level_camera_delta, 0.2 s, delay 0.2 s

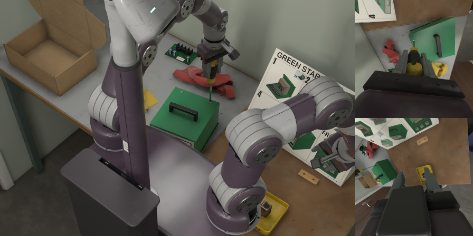R 413 1214 899, -15 87 47, 56 47 -68, 54. L 111 1221 1258, 1 100 1, -84 1 -54, 33. Base. Camera 2313, 0 76 65, 100 0 0

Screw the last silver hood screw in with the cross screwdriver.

R500500500 L500500503500415499467 B500500500
